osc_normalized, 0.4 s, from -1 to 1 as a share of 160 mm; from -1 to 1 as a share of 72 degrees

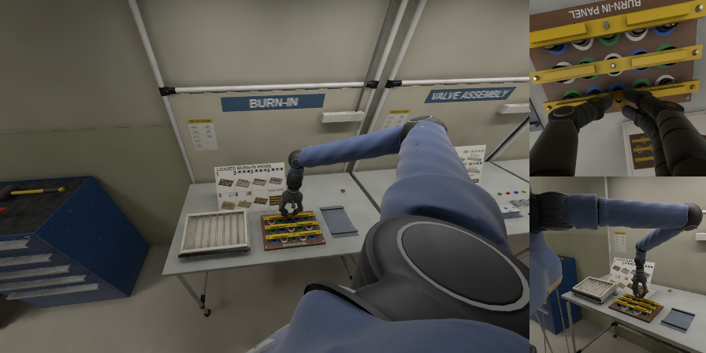R 559 -556 78, 0 0 -100, 67 74 0, 16, tips 0 -20 177, 15 18 179, -15 18 178. Base. Camera 123 -61 888, 62 -45 -64, -59 -81 0

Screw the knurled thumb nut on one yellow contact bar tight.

[-0.005, 0.007, -0.001, -0.003, 0.004, -0.571, 0.82, 0.000, 0.009, 0.002, 0.000, 0.000, 0.000, 0.000, 0.000, 0.000, 0.000, 0.000, 0.000]
